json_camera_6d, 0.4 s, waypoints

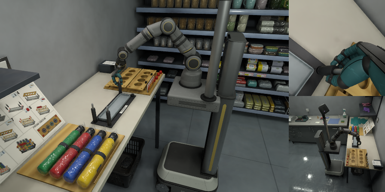R -168 -82 1302, 33 88 35, -85 11 52, 18, tips 11 23 104, 18 54 105, 3 54 105. Base. Camera 1524, -2 -86 -51
{"arm": {"position": [-0.168, -0.082, 1.302], "rotation": [-0.419, 0.463, -0.781, -0.847, 0.110, 0.520], "gripper": 0.018, "thumb": [0.011, 0.023, 0.104], "index": [0.018, 0.054, 0.105], "middle": [0.003, 0.054, 0.105]}, "base": [0.000, 0.000, 0.000]}

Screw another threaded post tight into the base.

{"arm": {"position": [-0.167, -0.081, 1.302], "rotation": [-1.000, 0.027, -0.012, -0.017, -0.185, 0.983], "gripper": 0.003, "thumb": [0.015, 0.046, 0.096], "index": [0.017, 0.043, 0.101], "middle": [0.003, 0.046, 0.102]}, "base": [0.000, 0.000, 0.000]}
